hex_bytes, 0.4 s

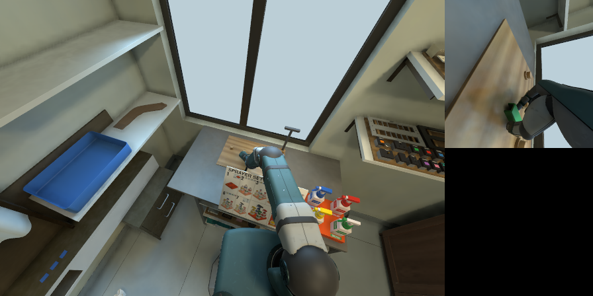R 183 1004 681, 44 83 35, -62 0 78, 15, tips 15 26 124, 15 68 125, 6 43 74. Base. Camera 1028, 0 79 61, 100 0 0

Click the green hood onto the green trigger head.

8007FD8057FE7E87F1E3D7FD8257FF8037C8800800800800800800800
